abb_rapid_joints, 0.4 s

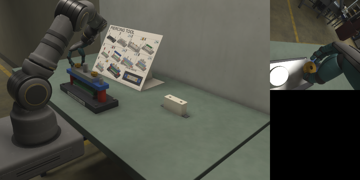R joints -1 34 42 83 16 72 -97, 373 308 150, 0 0 -100, -65 76 0, 34, tips 12 16 105, 20 63 106, 6 62 105. Torso joints 545. Base. Camera -134 -708 500, 60 70 -40, 77 -64 2
MoveAbsJ [-1.1,34.5,42.0,83.1,15.5,71.8,-97.5], vmax, fine, tool0;
g_MoveTo 33.9;
Set_thumb [12.4,15.9,104.6];
Set_index [20.1,62.6,105.7];
Set_middle [5.6,62.2,104.8];
Set_torso [544.7];
Set_base [0.0,0.0,0.0];

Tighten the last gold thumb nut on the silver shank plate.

MoveAbsJ [-15.7,52.6,43.8,55.1,-3.2,104.6,-123.4], vmax, fine, tool0;
Set_thumb [12.3,16.0,104.6];
Set_index [20.6,62.3,105.7];
Set_middle [5.7,61.9,105.7];
